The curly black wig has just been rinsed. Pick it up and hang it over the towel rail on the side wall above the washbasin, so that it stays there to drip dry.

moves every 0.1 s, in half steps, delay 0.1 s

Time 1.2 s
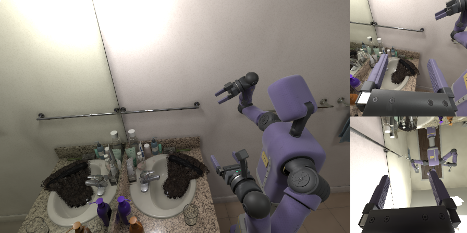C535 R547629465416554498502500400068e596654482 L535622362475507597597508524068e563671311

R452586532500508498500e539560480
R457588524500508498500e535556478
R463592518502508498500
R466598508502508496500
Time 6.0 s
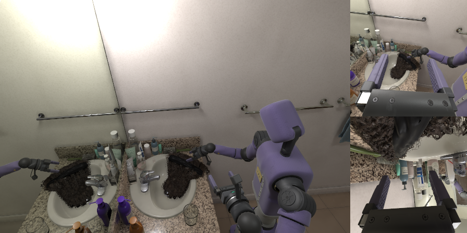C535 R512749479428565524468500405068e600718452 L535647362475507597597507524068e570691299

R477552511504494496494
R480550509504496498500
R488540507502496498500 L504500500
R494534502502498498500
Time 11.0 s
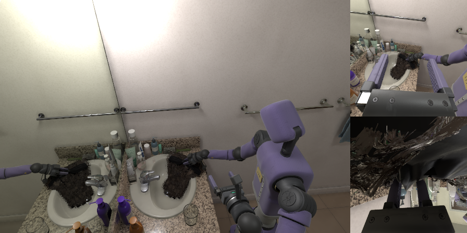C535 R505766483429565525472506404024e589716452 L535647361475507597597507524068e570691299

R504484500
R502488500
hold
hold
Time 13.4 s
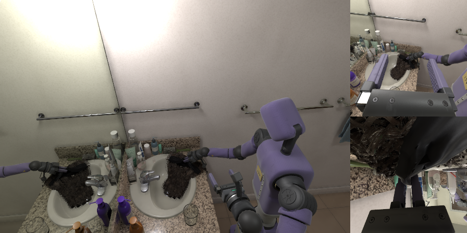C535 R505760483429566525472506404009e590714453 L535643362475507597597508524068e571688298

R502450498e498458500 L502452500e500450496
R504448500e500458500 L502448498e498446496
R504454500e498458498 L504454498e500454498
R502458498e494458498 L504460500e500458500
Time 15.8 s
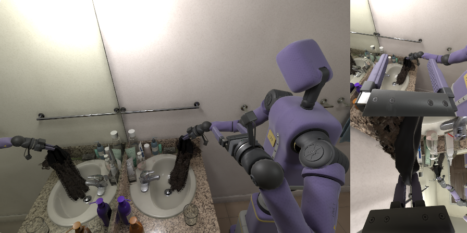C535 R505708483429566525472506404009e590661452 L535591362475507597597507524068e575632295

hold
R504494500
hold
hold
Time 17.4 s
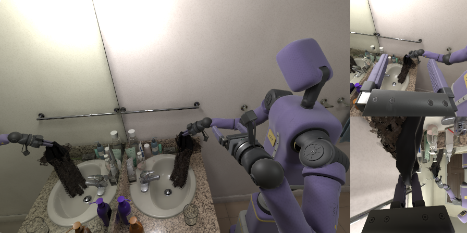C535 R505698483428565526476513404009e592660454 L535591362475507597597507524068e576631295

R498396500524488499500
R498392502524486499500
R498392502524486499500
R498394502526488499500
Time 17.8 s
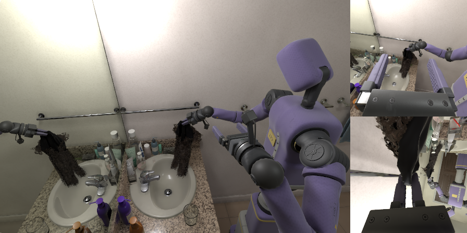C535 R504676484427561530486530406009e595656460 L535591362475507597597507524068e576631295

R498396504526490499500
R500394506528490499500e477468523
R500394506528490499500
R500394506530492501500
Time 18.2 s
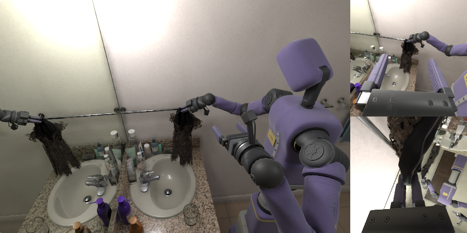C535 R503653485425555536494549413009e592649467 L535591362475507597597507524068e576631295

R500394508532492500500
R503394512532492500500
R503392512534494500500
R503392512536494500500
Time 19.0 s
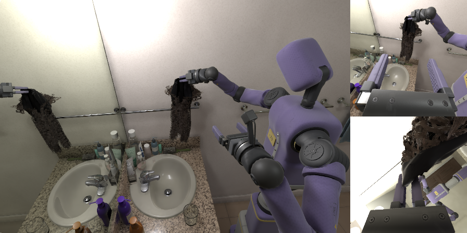C535 R503606490421532552501585448009e583628476 L535591362475507597597507524068e576631295

R502394510534494500500e468460494
R502392510534494500500e468458492
R502390510536494502500e472456491
R505392514536494504500e476454491
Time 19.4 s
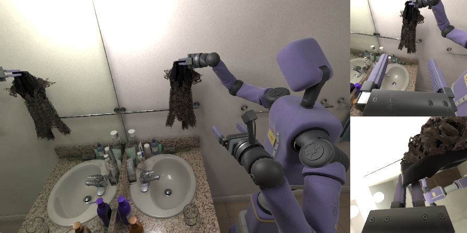C535 R502583493419519555503596472009e577618476 L535591362475507597597507524068e576631295

R503400520534496502500e477456489
R503420530526496503500
R502444538518498503500
R502464544512500503500
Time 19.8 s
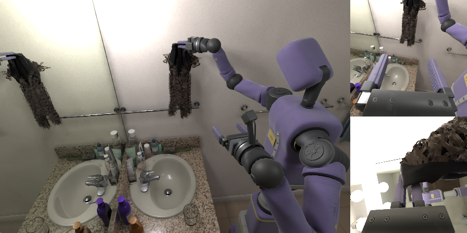C535 R502564499417506555503600493009e573609475 L535591362475507597597507524068e576631295

R500478548508500504500
R500490550506500504500
R501496552
R501498552502500502500
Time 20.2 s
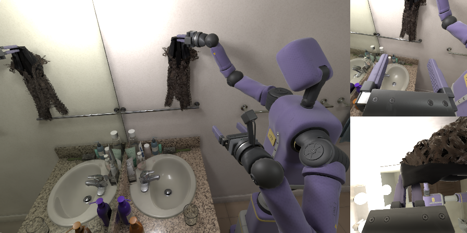C535 R501561511416502555501600499009e573605474 L535591362475507597597507524068e576631295

R502496548
R502498540502500502500
R501498528
R503498514
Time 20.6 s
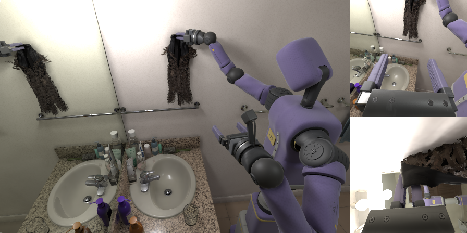C535 R500560522416501555500600499009e573601474 L535591362475507597597507524068e576631295

hold
hold
hold
hold
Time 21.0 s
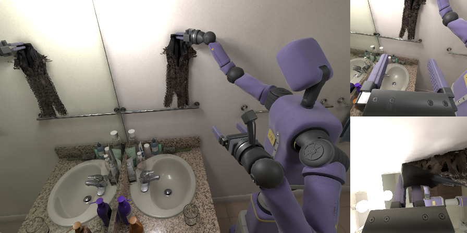C535 R500560523416501555500600499009e573599473 L535591362475507597597507524068e576631295

R506500496
R508500496
hold
R506498496
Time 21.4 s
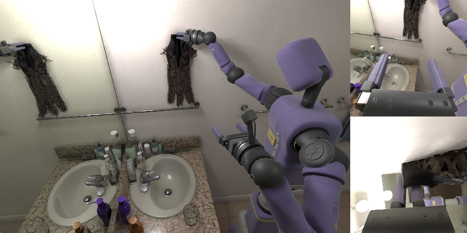C535 R501561523416501555500600499009e573600474 L535591362475507597597507524068e576631295

hold
R504498496502500502500
hold
hold
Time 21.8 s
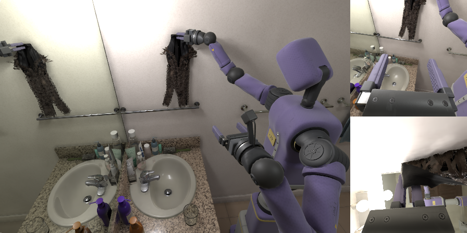C535 R501561523416500555500600500009e573600474 L535591362475507597597507524068e576631295

hold
hold
hold
hold
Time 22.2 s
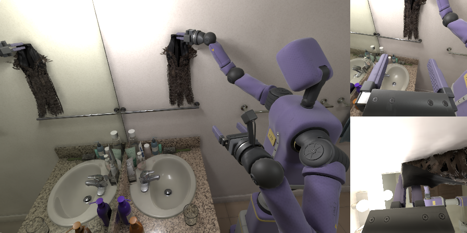C535 R501561523416500555500600500009e573600474 L535591362475507597597507524068e576631295

hold
hold
hold
hold
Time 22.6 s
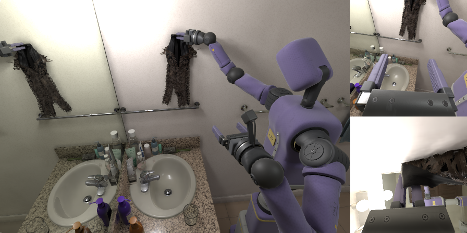C535 R501561523416500555500600500009e573600474 L535591362475507597597507524068e576631295

hold
hold
hold
hold
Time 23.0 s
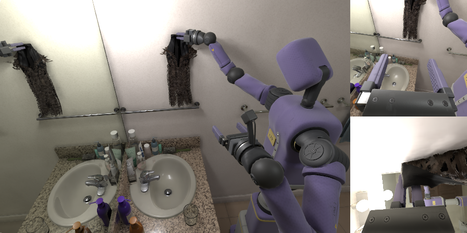C535 R501561523416500555500600500009e573600474 L535591362475507597597507524068e576631295

hold
hold
hold
hold
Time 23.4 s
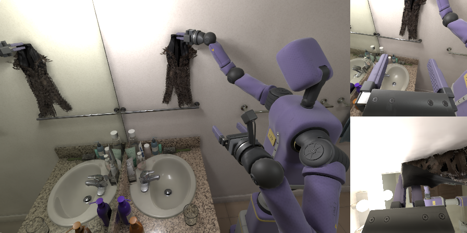C535 R501561523416500555500600500009e573600474 L535591362475507597597507524068e576631295

hold
hold
hold
hold
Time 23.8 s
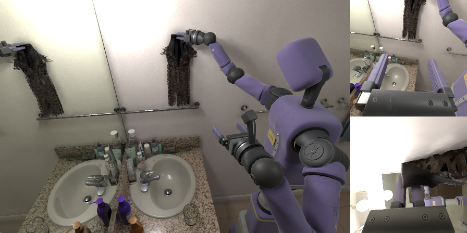C535 R501561523416500555500600500009e573600474 L535591362475507597597507524068e576631295

hold
hold
hold
hold
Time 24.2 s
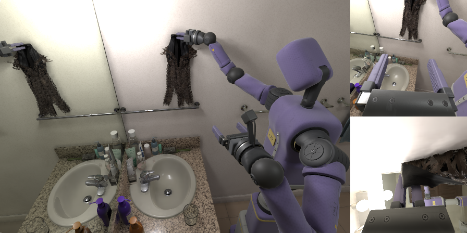C535 R501561523416500555500600500009e573600474 L535591362475507597597507524068e576631295

hold
hold
hold
hold
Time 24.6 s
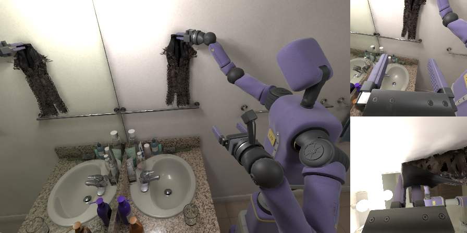C535 R501561523416500555500600500009e573600474 L535591362475507597597507524068e576631295

hold
hold
hold
hold
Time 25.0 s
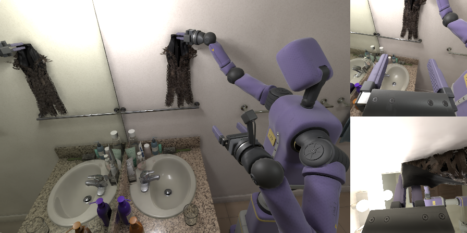C535 R501561523416500555500600500009e573600474 L535591362475507597597507524068e576631295

hold
hold
hold
hold
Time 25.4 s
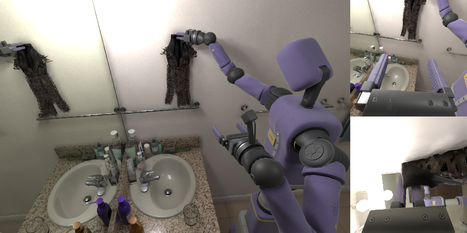C535 R501561523416500555500600500009e573600474 L535591362475507597597507524068e576631295

hold
hold
hold
hold
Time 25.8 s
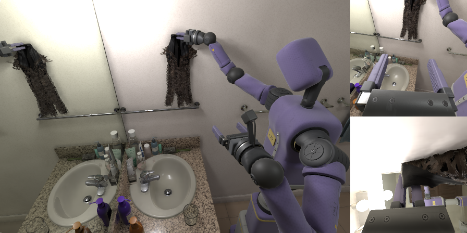C535 R501561523416500555500600500009e573600474 L535591362475507597597507524068e576631295

hold
hold
hold
hold
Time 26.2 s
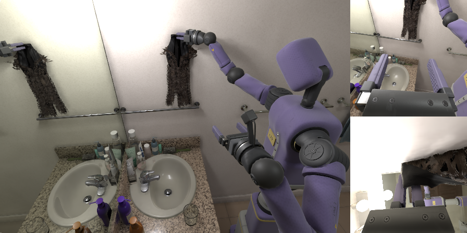C535 R501561523416500555500600500009e573600474 L535591362475507597597507524068e576631295

hold
hold
hold
hold
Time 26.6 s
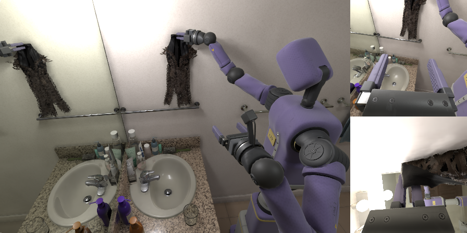C535 R501561523416500555500600500009e573600474 L535591362475507597597507524068e576631295

hold
hold
hold
hold
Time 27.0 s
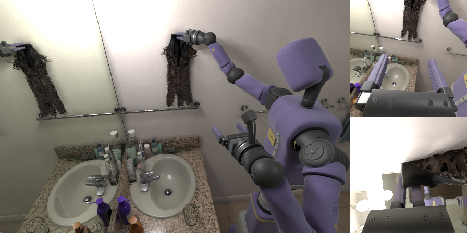C535 R501561523416500555500600500009e573600474 L535591362475507597597507524068e576631295

hold
hold
hold
hold
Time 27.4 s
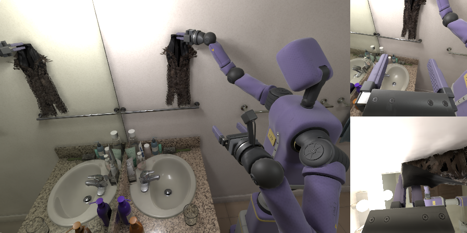C535 R501561523416500555500600500009e573600474 L535591362475507597597507524068e576631295

hold
hold
hold
hold
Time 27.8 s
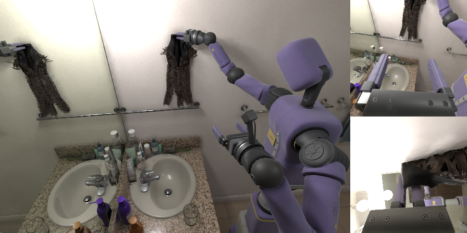C535 R501561523416500555500600500009e573600474 L535591362475507597597507524068e576631295

hold
hold
hold
hold
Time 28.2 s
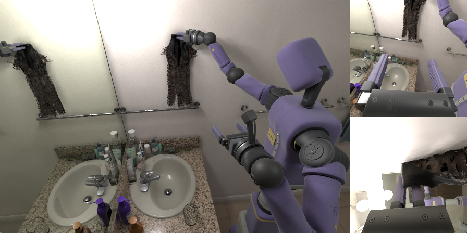C535 R501561523416500555500600500009e573600474 L535591362475507597597507524068e576631295

hold
hold
hold
hold
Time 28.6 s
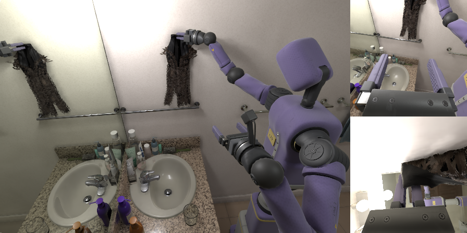C535 R501561523416500555500600500009e573600474 L535591362475507597597507524068e576631295

hold
hold
hold
hold
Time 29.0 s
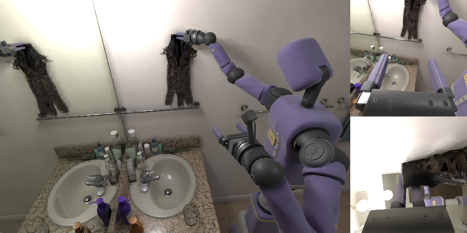C535 R501561523416500555500600500009e573600474 L535591362475507597597507524068e576631295

hold
hold
hold
hold
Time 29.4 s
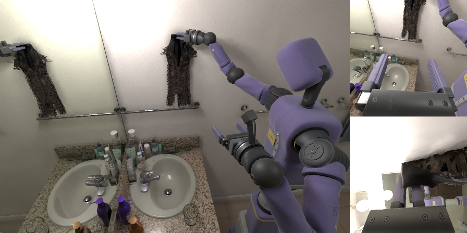C535 R501561523416500555500600500009e573600474 L535591362475507597597507524068e576631295

hold
hold
hold
hold
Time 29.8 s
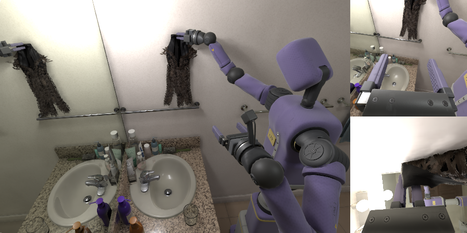C535 R501561523416500555500600500009e573600474 L535591362475507597597507524068e576631295

hold
hold
hold
hold
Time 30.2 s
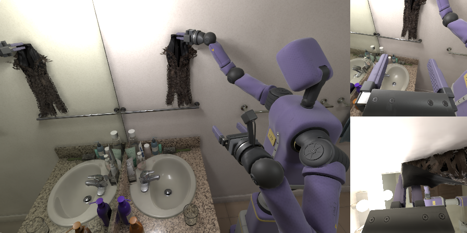C535 R501561523416500555500600500009e573600474 L535591362475507597597507524068e576631295

hold
hold
hold
hold
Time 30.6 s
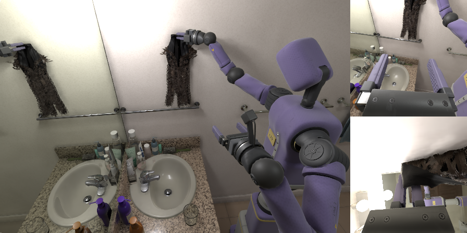C535 R501561523416500555500600500009e573600474 L535591362475507597597507524068e576631295

hold
hold
hold
hold
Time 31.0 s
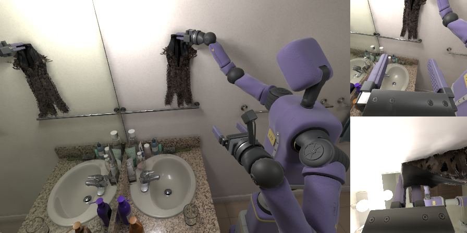C535 R501561523416500555500600500009e573600474 L535591362475507597597507524068e576631295

hold
hold
hold
hold
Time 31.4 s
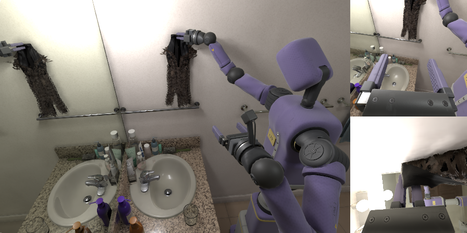C535 R501561523416500555500600500009e573600474 L535591362475507597597507524068e576631295

hold
R506512496500500498500
R506530496498500496500
R504550498496500494500
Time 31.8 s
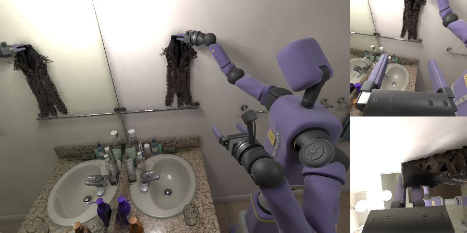C535 R501563523416501555501600499009e574601474 L535591362475507597597507524068e576631295

R504568498496500492500
R504576496494500490500
R504578496494500490500
R504578496494500490500e518536507
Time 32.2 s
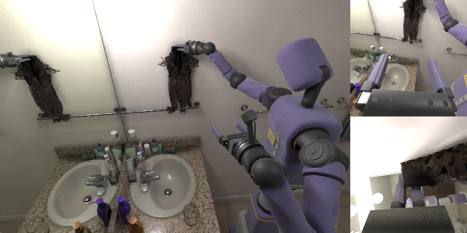C535 R501578523417509555507600495009e578609478 L535591362475507597597507524068e576631295

R504576496493500488500
R504576496493500488500
R504576498494500490500
R504578500494500490500
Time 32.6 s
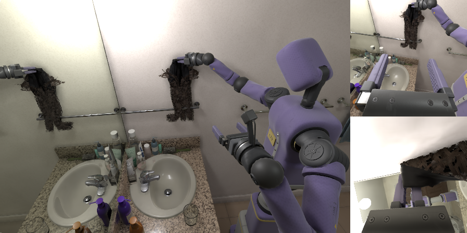C535 R500596523418518554515598490009e584616480 L535591362475507597597507524068e576631295

R506576500494500490500
R506578500493500488500
R504576500493500488500
R504576500494500490500
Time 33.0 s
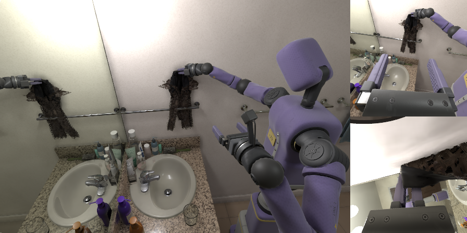C535 R501613524419526553522596486009e589620481 L535591362475507597597507524068e576631295

R504576500492500490500
R506574500494500490500
R506570500494500490500
R506568500494500490500
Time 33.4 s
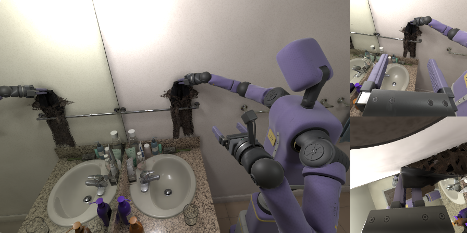C535 R501630524421535551529594481009e590624481 L535591362475507597597507524068e576631295

R504568498494500490500
R504568498494500490500
R504568498496500490500
R506568496496500490500
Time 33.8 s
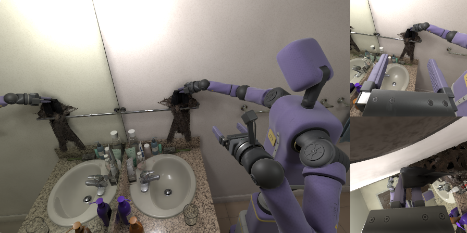C535 R501646524424543549535590476009e589628479 L535591362475507597597507524068e576631295

R506566496494500490500
R506552498496500492500
R506534496498500494500
R504516496
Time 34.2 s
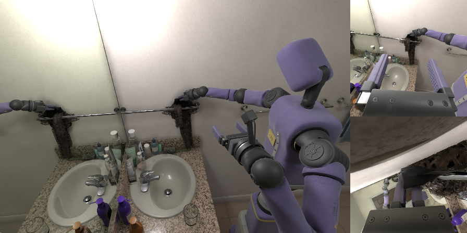C535 R501659524427549547541587473009e587632477 L535591362475507597597507524068e576631295

hold
hold
hold
hold
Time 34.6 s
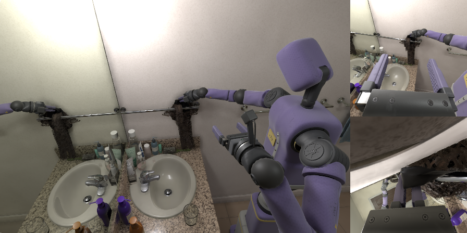C535 R501661524427550547542587473009e586632476 L535591362475507597597507524068e576631295

hold
hold
R504494498
hold
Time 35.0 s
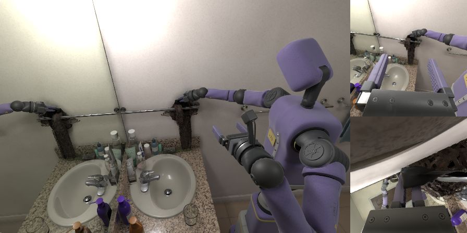C535 R501661524427550547542587473009e586632476 L535591362475507597597507524068e576631295

hold
hold
hold
hold
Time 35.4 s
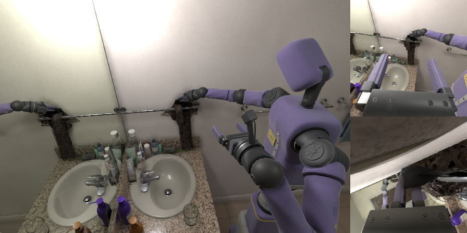C535 R501660524427550547542587473009e586632476 L535591362475507597597507524068e576631295

hold
hold
hold
hold
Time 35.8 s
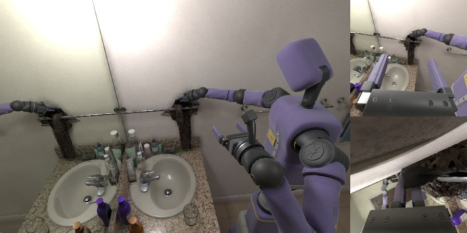C535 R501660524427550547542587473009e586632476 L535591362475507597597507524068e576631295

hold
hold
hold
hold
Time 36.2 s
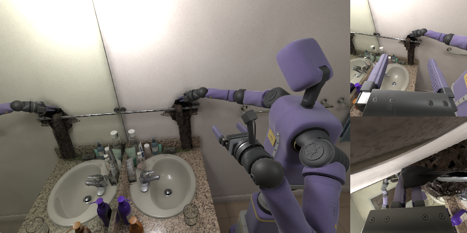C535 R501660524427550547542587473009e586632476 L535591362475507597597507524068e576631295

hold
hold
hold
hold
